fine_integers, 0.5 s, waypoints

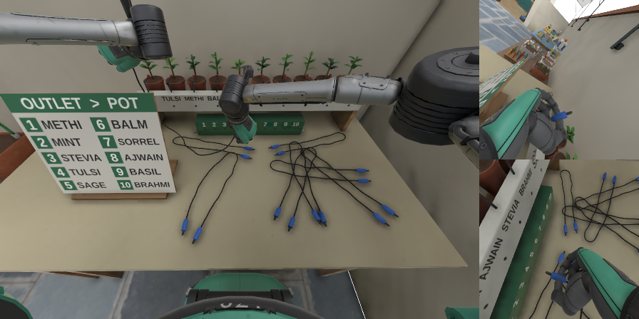R 588 16 105, 51 47 -72, -7 -82 -57, 1, tips 17 35 106, 19 56 108, 6 45 62, -10 43 56, -22 42 51. L 643 295 357, 94 22 -24, 27 -95 18, 1, tips 18 -37 106, 19 -60 107, 6 -46 62, -10 -44 55, -22 -42 50. Base. Head 0 43. Camera 137 0 490, 64 0 -77, 0 -100 0
58815,1607,10508,-24681,2926,-6453,118,1749,3452,10603,1852,5628,10792,616,4511,6215,-973,4345,5601,-2205,4158,5066,64253,29520,35723,-24014,-5069,-19175,67,1808,-3723,10580,1897,-6012,10708,649,-4568,6223,-1049,-4357,5521,-2209,-4170,5044,0,0,0,11,7495

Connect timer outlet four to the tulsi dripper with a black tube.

61348,3256,3240,-25169,1787,-6517,0,2103,5583,9272,2349,3527,9297,617,4435,6271,-982,4353,5604,-2155,4199,5101,58990,32210,37908,-25052,-3045,-18260,0,2057,-5494,9418,2142,-4410,9748,651,-4520,6168,-1065,-4373,5490,-2156,-4155,5049,9,-11,-2,3,7489
